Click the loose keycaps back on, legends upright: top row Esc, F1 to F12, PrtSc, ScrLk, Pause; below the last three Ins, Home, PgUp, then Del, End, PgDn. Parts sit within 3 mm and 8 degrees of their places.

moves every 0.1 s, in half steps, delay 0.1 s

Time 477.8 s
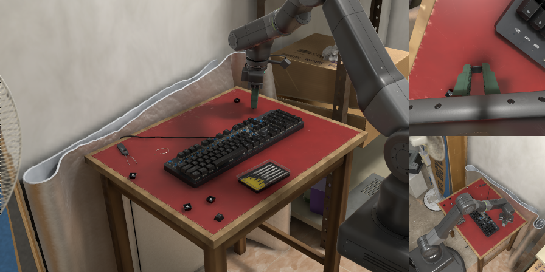C530 R530674599483598502485500401017e568559528

R495502482508500563500
R497506483509500559500
R498506489509500544500
R497506493505500525500
R498506496501500513500
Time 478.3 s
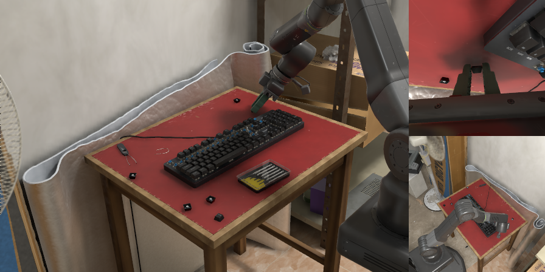C530 R529675595439578510485501401017e579557531

R499502497499500504500
hold
hold
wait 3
R498500496
hold
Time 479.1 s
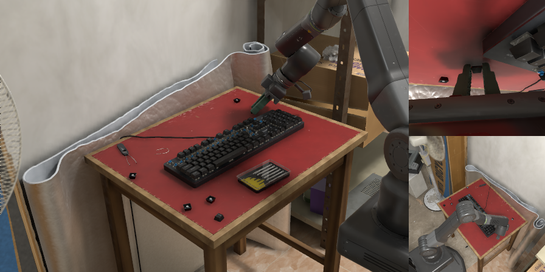C530 R529676595436576510484500401017e579557532

hold
hold
R501498498500500500510
hold
hold
hold
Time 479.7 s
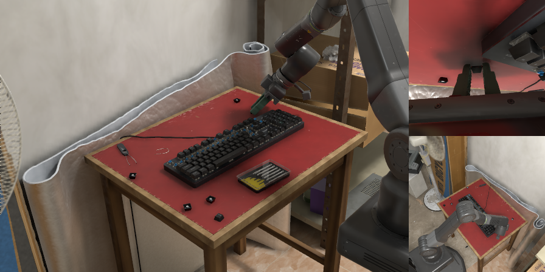C530 R529676595436576510484500401027e579557532

hold
hold
R499496497499500487500
R502492497496500471500
R501490496492500454500
